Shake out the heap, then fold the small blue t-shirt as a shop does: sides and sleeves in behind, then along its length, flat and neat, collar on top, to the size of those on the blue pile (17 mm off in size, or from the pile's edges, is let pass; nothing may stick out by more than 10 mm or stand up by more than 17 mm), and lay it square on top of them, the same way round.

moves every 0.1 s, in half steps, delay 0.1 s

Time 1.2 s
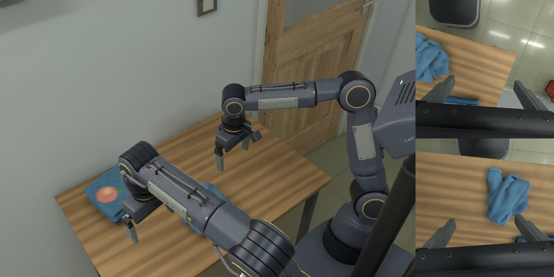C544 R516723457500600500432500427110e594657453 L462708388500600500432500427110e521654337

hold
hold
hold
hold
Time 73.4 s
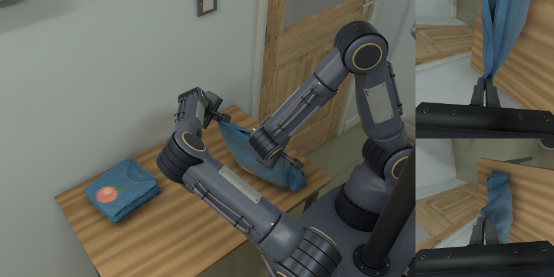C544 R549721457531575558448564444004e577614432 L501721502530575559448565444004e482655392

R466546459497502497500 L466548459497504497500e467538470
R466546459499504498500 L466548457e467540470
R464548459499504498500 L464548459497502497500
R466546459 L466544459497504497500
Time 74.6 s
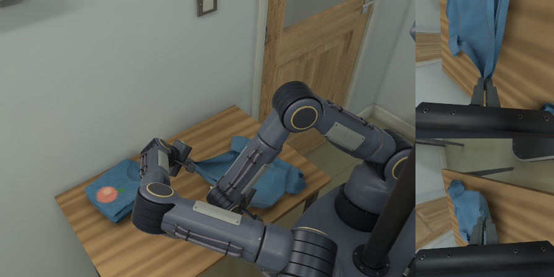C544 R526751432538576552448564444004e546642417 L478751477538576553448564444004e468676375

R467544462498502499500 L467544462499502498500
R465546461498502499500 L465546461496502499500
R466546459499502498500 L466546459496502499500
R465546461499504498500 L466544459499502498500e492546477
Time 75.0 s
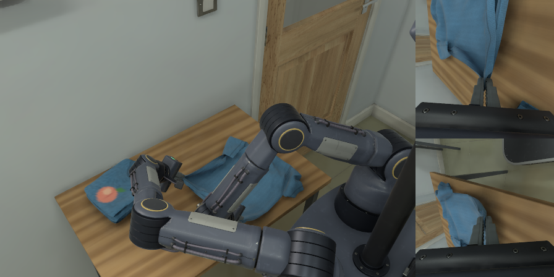C544 R518761424540576550448564444004e540655412 L470761468540576550448564444004e466683370

R467544462498502499500 L467544462499502498500
R472534467496502499500 L472534467499502498500
R477526471 L477526471498502499500
R478520475498502499500 L478518473498502499500
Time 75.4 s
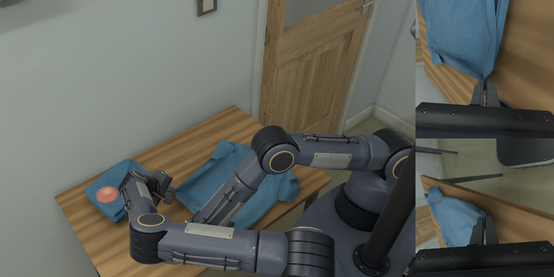C544 R511769416542577548448564444004e536667409 L463769461542576549448565444004e465690367

R480518474498502499500 L478518475498502499500
R480520474498502499500 L478520473499502498500
R480518476499502498500 L482518476499502498500
R488512484 L490510485498502499500
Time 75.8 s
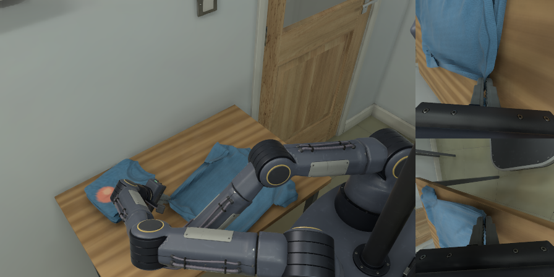C544 R507773412543577547447564444004e535673407 L459773456544576548448565444004e465693366

L497502495
R504500501499500502500
hold
R502498501
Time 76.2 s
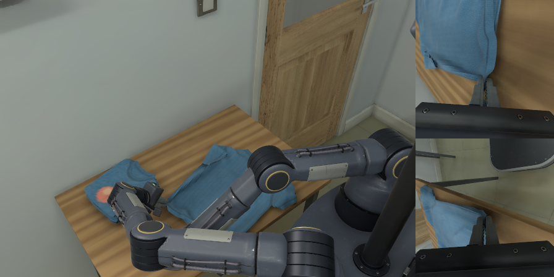C544 R506774410544577546447564444004e535678406 L457774455544577547448564444004e465694366

hold
hold
R504498501 L504498501
R503498503 L505496504
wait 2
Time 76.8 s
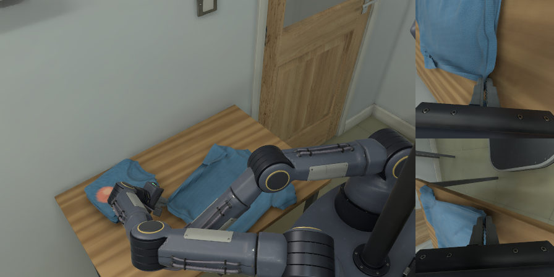C544 R506774411544577546447564444004e535677406 L458774455544577547448564444004e465694366

hold
R502498501500500500527 L502498501500500500526
R502496501 L502496501
R504494501 L502494499
R504494499 L502492499
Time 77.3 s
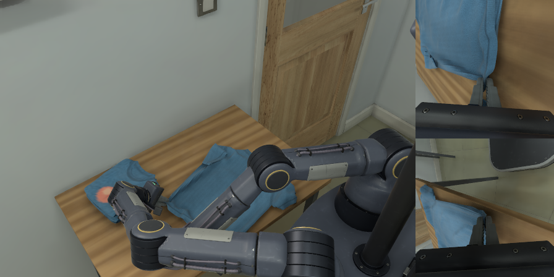C544 R505773411544577546447564444008e535677406 L458773455544577547448564444020e465694366

R501492496 L501492498
R497488495 L499488496
R491474489 L491474487
R484460481 L482460481
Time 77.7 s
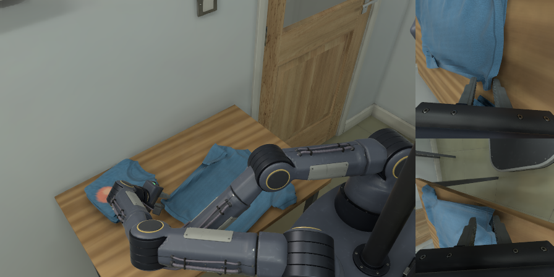C544 R504771410544577546448564444031e535676405 L457771454544577547448564444030e465692364

R479444471 L476444473
R477438471 L475438470
R485456479 L485454479
R496484493 L498482493
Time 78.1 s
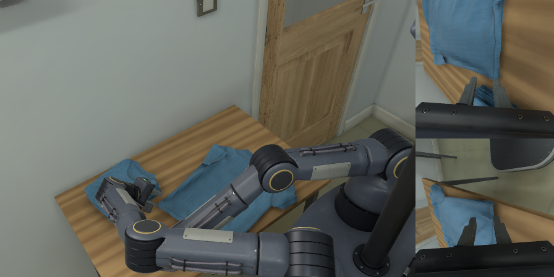C544 R500760404544577546447564444031e536674403 L452760449544577547448564444030e464685360

hold
hold
hold
hold
R509492527494492500510 L505494504500510508506
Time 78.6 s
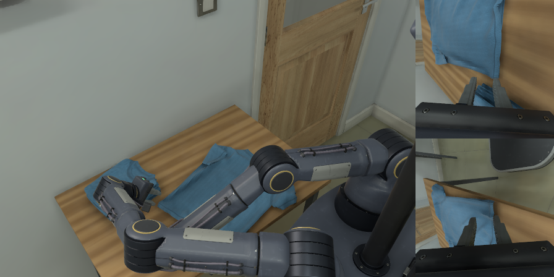C544 R499760404544577546447564444031e536674403 L452760449544577547448564444030e464685360

R517486552485482502500e505430551 L507490504500522516500e502492517
R520480562481478503500e509420565 L509486507499528520500e502488521
R521480560483478502500 L509486507496526522500e504482522
R520478562483478502500 L507484506496526522500
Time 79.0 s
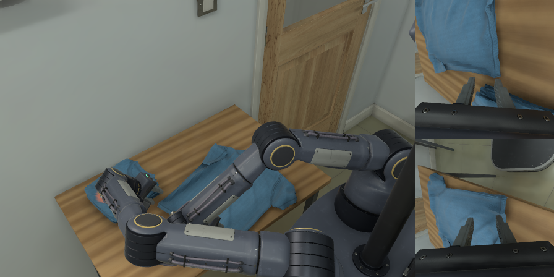C544 R503757416537583543456556430041e538659414 L453758450541583539431556454036e465682363

R521480560481480501500 L507488504497528520500
R519482559481480501500 L507488506499528520500
R518482561483480502500 L507486506499526520500
R521482560483480502500 L507486506497526520500
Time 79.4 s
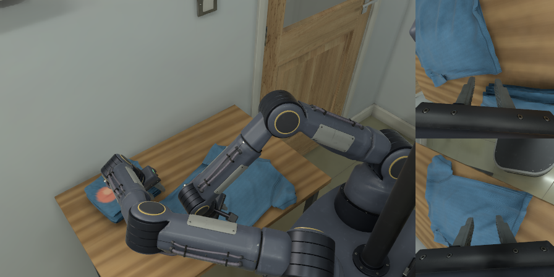C544 R506753428530588537467545417041e543647427 L454755451535589530416544468036e466677368

R520480562483478502500 L507486506496528522500
R521480560483478502500 L506486508497526520500
R521480560483480502500 L507486506499526520500
R521480558483480502500 L507486506499526520500
